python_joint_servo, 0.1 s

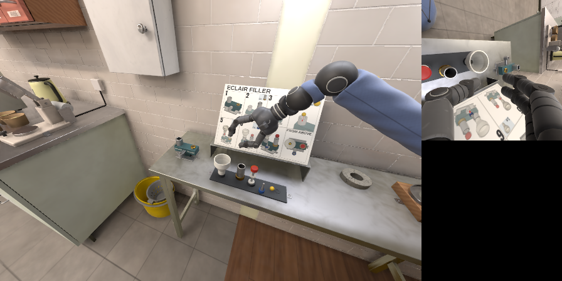R joints 82 50 -58 124 -71 11 103, 672 -56 219, 16 67 -73, 36 65 67, 44, tips 0 -35 176, 15 31 178, -15 31 178. Torso joints 642. Camera 144 3 562, 82 9 -57, 11 -99 0
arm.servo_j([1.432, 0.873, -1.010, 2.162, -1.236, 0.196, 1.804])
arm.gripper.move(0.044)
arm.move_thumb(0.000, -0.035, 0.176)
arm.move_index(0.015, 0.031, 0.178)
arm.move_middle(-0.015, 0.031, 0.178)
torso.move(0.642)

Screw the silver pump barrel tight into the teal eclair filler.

arm.servo_j([1.510, 0.869, -1.110, 2.160, -1.244, 0.200, 1.668])
arm.move_thumb(0.000, -0.035, 0.177)
arm.move_index(0.015, 0.034, 0.178)
arm.move_middle(-0.015, 0.034, 0.178)
torso.move(0.645)
